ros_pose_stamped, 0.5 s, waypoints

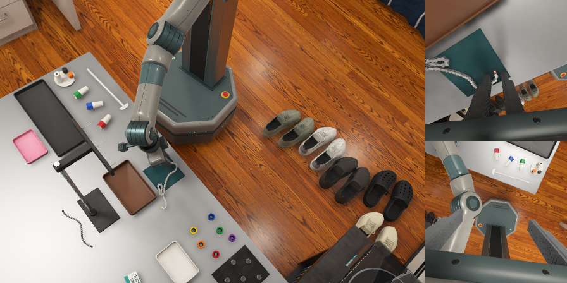R 437 71 546, 0 0 -100, 0 -100 0, 128. L 628 382 21, -24 16 -96, -55 -83 0, 20. Camera 1014 757 1258, -40 -21 -89, -61 79 9
right_pose: {position: {x: 0.4370, y: 0.0712, z: 0.5457}, orientation: {x: 1.000, y: 0.000, z: -0.001, w: 0.001}}
right_gripper: {position: 0.1280}
left_pose: {position: {x: 0.6277, y: 0.3818, z: 0.0213}, orientation: {x: -0.947, y: 0.285, z: 0.141, w: 0.040}}
left_gripper: {position: 0.0204}

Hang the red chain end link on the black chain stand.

right_pose: {position: {x: 0.4367, y: 0.0711, z: 0.5458}, orientation: {x: 1.000, y: 0.000, z: -0.001, w: 0.000}}
left_pose: {position: {x: 0.6273, y: 0.3824, z: 0.0194}, orientation: {x: -0.949, y: 0.271, z: 0.157, w: 0.046}}
